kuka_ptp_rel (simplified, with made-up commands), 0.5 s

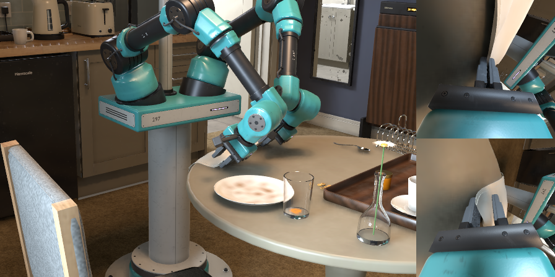R joints -4 63 82 -23 82 -82, 604 -233 27, -64 -19 -74, -71 -21 67, 26. L joints -17 65 88 8 68 -53, 530 6 20, -65 -19 -74, -70 -22 67, 2. Camera 1823 -1256 554, -75 60 -28, 62 79 2

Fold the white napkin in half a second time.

R: PTP_REL {A1 -1.13, A2 -0.98, A3 -2.70, A4 1.52, A5 3.87, A6 -1.23}
R: GRIP(45.2)
L: GRIP(0.0)
